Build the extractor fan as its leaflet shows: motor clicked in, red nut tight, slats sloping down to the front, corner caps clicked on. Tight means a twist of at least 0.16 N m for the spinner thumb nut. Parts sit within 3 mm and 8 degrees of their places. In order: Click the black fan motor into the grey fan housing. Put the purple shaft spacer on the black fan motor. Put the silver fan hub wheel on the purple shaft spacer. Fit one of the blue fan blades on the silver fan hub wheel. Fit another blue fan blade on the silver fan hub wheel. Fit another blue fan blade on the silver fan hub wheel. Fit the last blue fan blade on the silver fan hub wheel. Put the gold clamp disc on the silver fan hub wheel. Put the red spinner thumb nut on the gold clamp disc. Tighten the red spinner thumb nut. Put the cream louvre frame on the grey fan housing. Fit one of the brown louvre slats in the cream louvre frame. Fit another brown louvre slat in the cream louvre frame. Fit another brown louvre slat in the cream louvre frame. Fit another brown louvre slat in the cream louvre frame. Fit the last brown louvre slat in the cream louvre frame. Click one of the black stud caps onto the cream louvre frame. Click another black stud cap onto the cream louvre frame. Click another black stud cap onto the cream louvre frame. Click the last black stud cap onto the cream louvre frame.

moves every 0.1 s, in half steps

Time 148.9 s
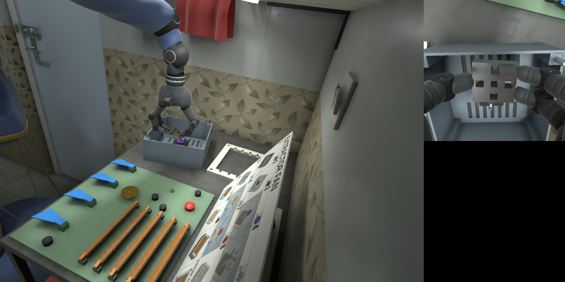C530 R477602432499600499403500523050t500463665i515536666m485536666e404480361

R518514577501490499500
R515516563501492499500
R510516543
R505512526503496497500
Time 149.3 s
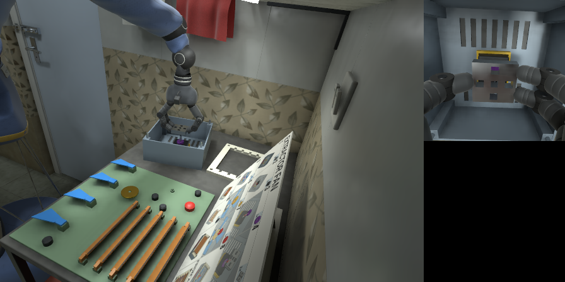C530 R481606449499600498401500517050t500463665i515536666m485536666e413479373

R500506511
R498500504
hold
hold
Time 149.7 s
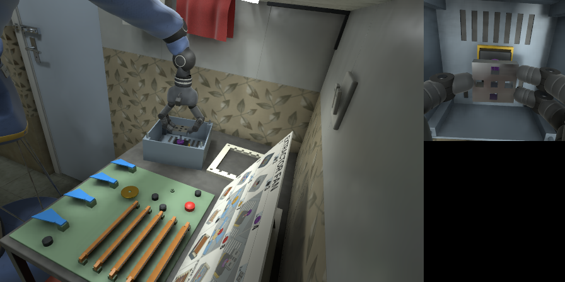C530 R482608451500600499401500515050t500463665i515536666m485536666e414479373

hold
hold
R497498500501500501500
R497500500
R497504497500500503500
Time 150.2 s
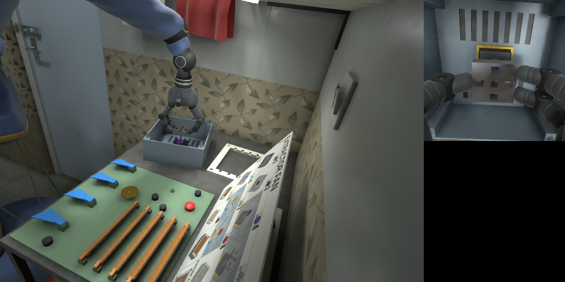C530 R482608451499600500401499515050t500463665i515536666m485536666e414480373

R497506497500500503500
R497506500
R497508500
R497512500
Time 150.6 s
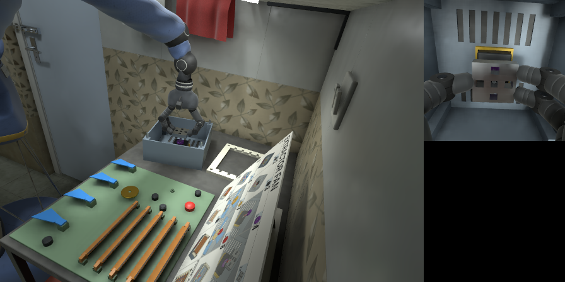C530 R481611450498600500401498515050t500463665i515536666m485536666e415481373

R497516500
R497518500
R497520500
R497518500
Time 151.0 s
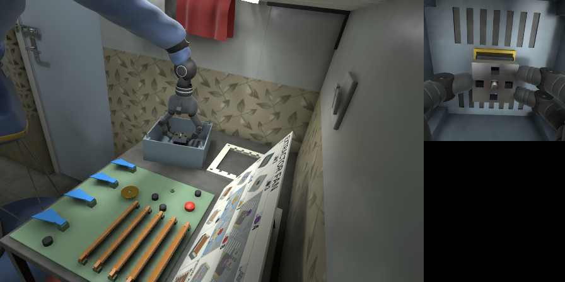C530 R482615450498600500401498515050t500463664i515536666m485536666e417483374

R497514500
R497506500
R497500500
R497498500
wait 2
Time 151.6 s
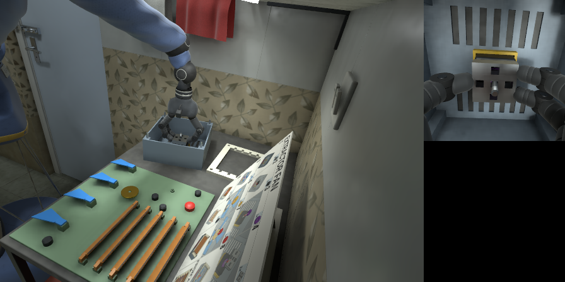C530 R482618450498600500401498515050t500463665i515536666m485536666e418485374

hold
Rt500503499i500497499m500497499
Rt500501500i500499500m500499500
Rt500499503i500501503m500501503
Rt500499503i500502504m500502504
Ri500502504
Rm500501502
R497494500i500500501
R496490501i500499500
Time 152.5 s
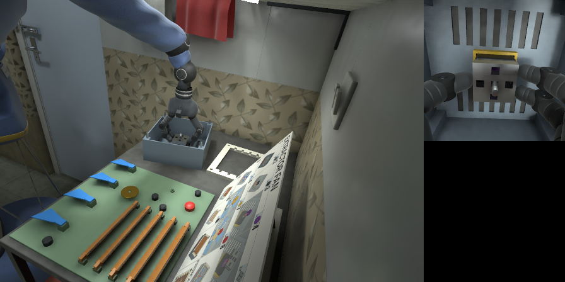C530 R482618450498600500401498515054t500462668i515538670m485538670e418485373

R496488501t500499501m500499500
R497490500
R496486498
R494476497t500498501i500501500m500501500
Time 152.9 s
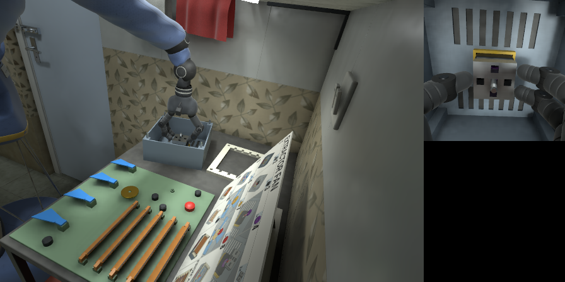C530 R481615450498600500401498515055t500461669i515538670m485538670e417484373

R490462490501496501500t500502495i500495490m500495490
R484450477501492501500t500510490i500492490m500491490
R473442460501488501500i500492491
R463438444500484503500i500492497m500492497
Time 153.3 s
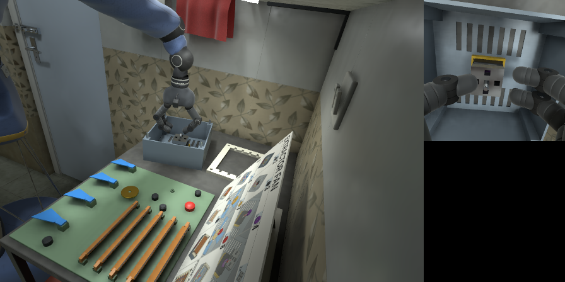C530 R477605443497600501400497508038t500469660i515530660m485530661e410480367

R455444432500480503500e437466460
R451454425500478503500t500501500i500495500m500495500e432466460
R447468421501476504500t500502500i500495500m500495500e435482452
R445486414501474504500t500503500e435494446
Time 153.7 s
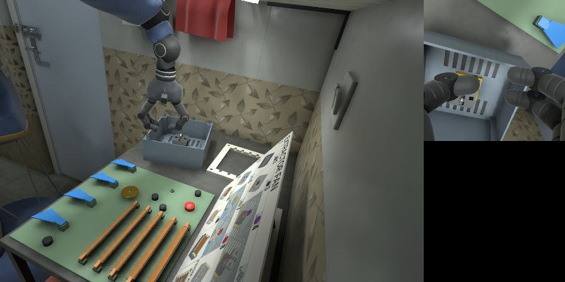C530 R467596426495600502401495490030t500471659i515523660m485523660e394474355

R446500411501474504500t500504500i500499500m500499500
R441512409501472504500t500508497i500497498m500497498
R441518409501472504500t500501500i500499500m500499500
R443522411500472503500t500504497i500495498m500495498
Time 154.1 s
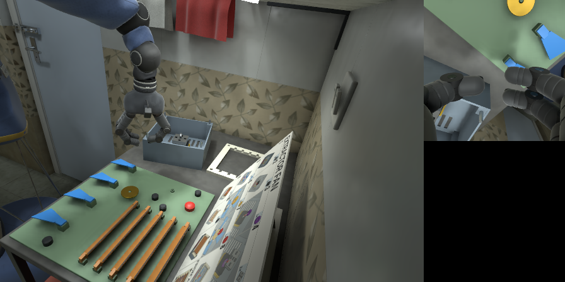C530 R455600406492600503405494469022t500477658i515521659m485521659e378475342

R441522412500474503500t500500501i500500501m500500501
R441522412503474503500t500503500i500498500m500498500e437490474
R443524411503472503500t500500502i500502501m500502501
R443522411503474503500t500499501i500502501
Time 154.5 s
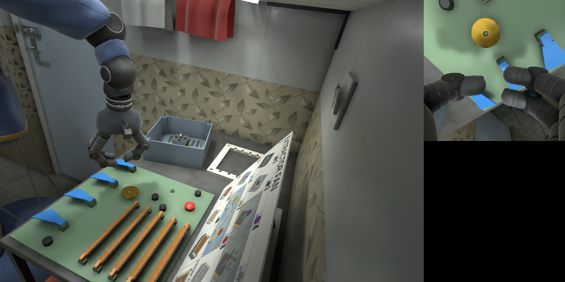C530 R444605389490599504413493452019t500478658i515520659m485520659e363473336

R443524411503474503500
R441524409503472503500
R443522411503474503500
R444522415503474500500
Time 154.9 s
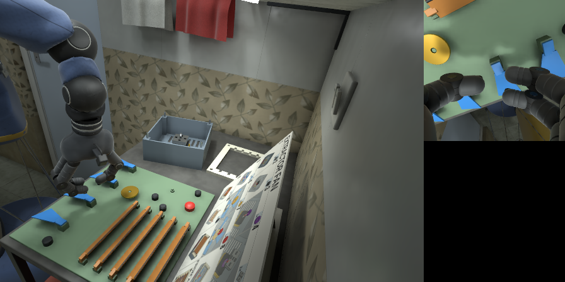C530 R430612366487599506426494433022t500477658i515522660m485521660e349470333

R448520422503476500500
R454518428501478501500
R463514441501482501500
R473510460501488501500
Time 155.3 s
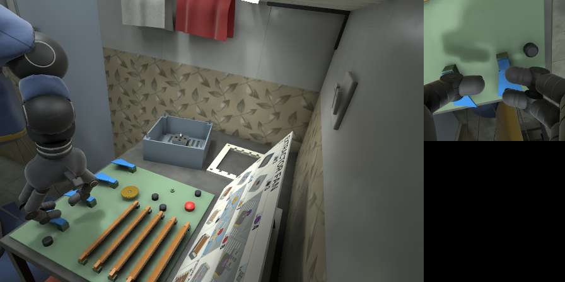C530 R422616352485599506437495423022t500477658i515522660m485521660e341468332

R484504477500492500500
R492500488
R496498496
R497498500499500501500
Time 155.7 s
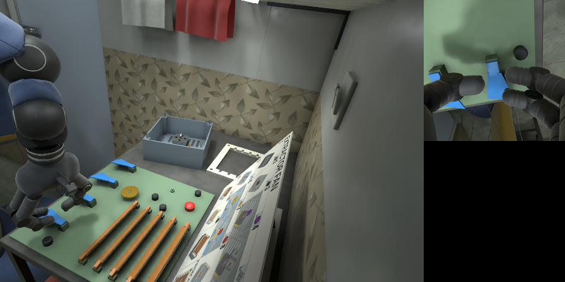C530 R419617348485599506440495420022t500477658i515522660m485521660e339468332

hold
R500498503
hold
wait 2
R500498503
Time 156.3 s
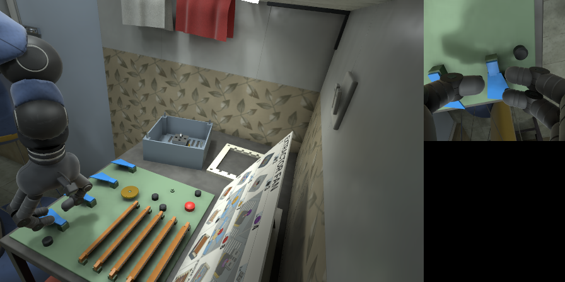C530 R419617348484599506440495420022t500477658i515522660m485521660e340467332

R501498504
hold
hold
hold
R499504501
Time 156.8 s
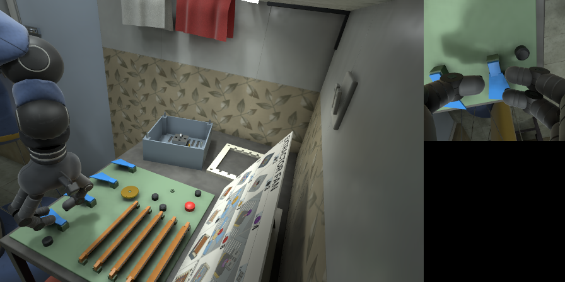C530 R420617349484599506440495420022t500477658i515522660m485521660e340468332

R499512501
R499520501
R499524501
R499518501
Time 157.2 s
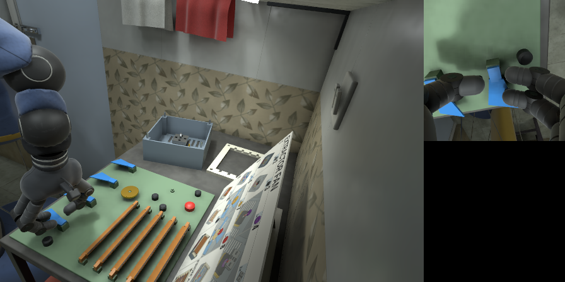C530 R420621349484599506440495420022t500477658i515522660m485521660e342470331

R499508501
hold
Rt500505500i500496500m500497501
Rt500506500i500495500m500496501
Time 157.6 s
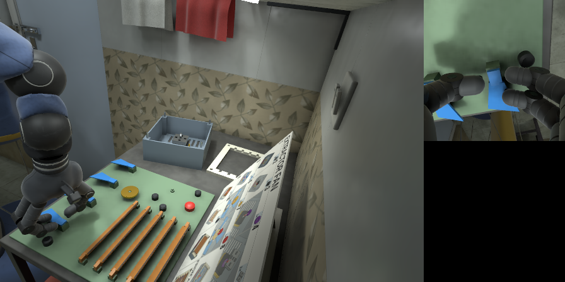C530 R420622349484599505440495420021t500477658i515521660m485521659e343470331

Ri500495500m500496501
Rt500504500i500495500m500496500
Ri500495500m500495500
Rt500503500i500495500
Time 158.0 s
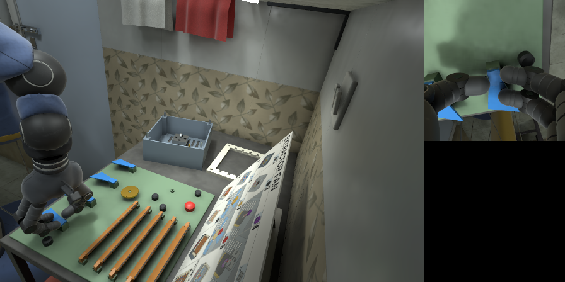C530 R420623349484599505440495420009t500483659i515515660m485515660e343470331

Rt500498500i500499500m500496501
Rm500496501
Ri500500499m500495500
Rm500495500
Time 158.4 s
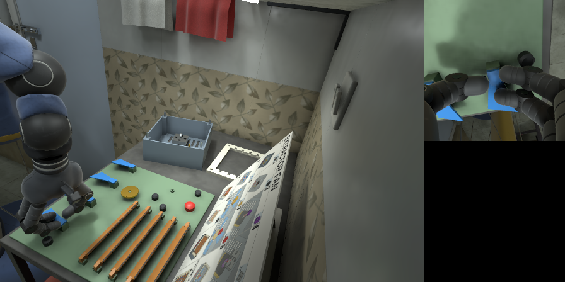C530 R420623349484599505440495420008t500482659i515515661m485510660e343470331

Rt500503499i500498499m500500499
Rt500505498i500496498m500500499
Rt500505498i500495498m500500499
hold
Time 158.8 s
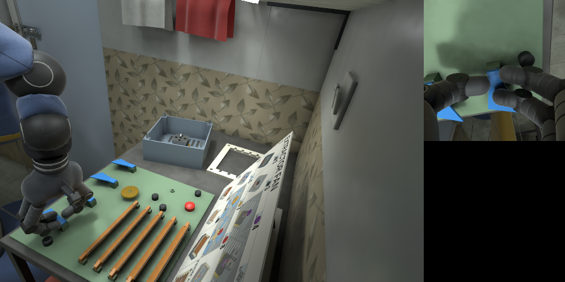C530 R420623349484599506440495420006t500483658i515515660m485509659e343470331

hold
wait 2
R499496501
R499492501
R499486501
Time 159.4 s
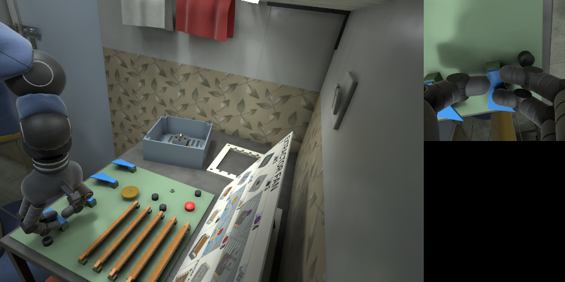C530 R420622349484599506440495420005t500484658i515515661m485508659e343470331

R499480501t500504498
R500476503
R500472506500498500500
R504470510500496500500
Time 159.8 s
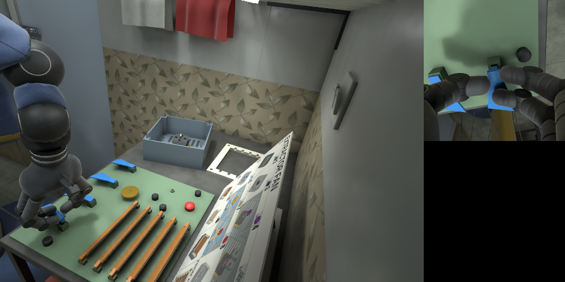C530 R420618349484599505440495420005t500484658i515515661m485508659e341468332

R514468523500488497500
R523468539500480497500e513514490
R534470559500470497500e527530479
R544474572500462497500e548518498
